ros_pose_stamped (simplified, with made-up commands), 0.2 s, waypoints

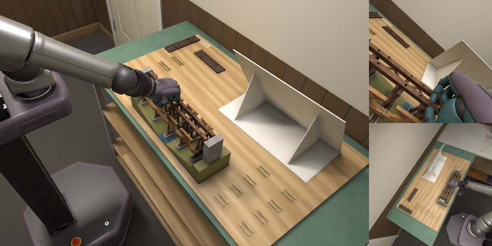R 410 -287 158, 20 -4 -98, 98 3 20, 1, tips 18 34 106, 19 56 107, 7 45 62, -10 43 56, -22 42 51. Base. Camera 32 -906 861, 39 55 -74, 82 -58 0
pose: {position: {x: 0.4102, y: -0.2866, z: 0.1581}, orientation: {x: 0.694, y: 0.712, z: 0.056, w: 0.085}}
gripper: {position: 0.0010}
thumb: {thumb_x: 0.0179, thumb_y: 0.0342, thumb_z: 0.1061}
index: {index_x: 0.0187, index_y: 0.0556, index_z: 0.1070}
middle: {middle_x: 0.0065, middle_y: 0.0447, middle_z: 0.0623}
ring: {ring_x: -0.0100, ring_y: 0.0432, ring_z: 0.0556}
little: {little_x: -0.0222, little_y: 0.0422, little_z: 0.0506}
base: {forward: 0.0000, left: 0.0000, turn_left: 0.000}

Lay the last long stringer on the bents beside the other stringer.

pose: {position: {x: 0.4103, y: -0.2871, z: 0.1578}, orientation: {x: 0.695, y: 0.713, z: 0.054, w: 0.084}}
gripper: {position: 0.0058}
thumb: {thumb_x: 0.0179, thumb_y: 0.0306, thumb_z: 0.1069}
index: {index_x: 0.0188, index_y: 0.0582, index_z: 0.1069}
ring: {ring_x: -0.0101, ring_y: 0.0434, ring_z: 0.0555}
little: {little_x: -0.0216, little_y: 0.0417, little_z: 0.0507}
base: {forward: 0.0000, left: -0.0002, turn_left: 0.000}
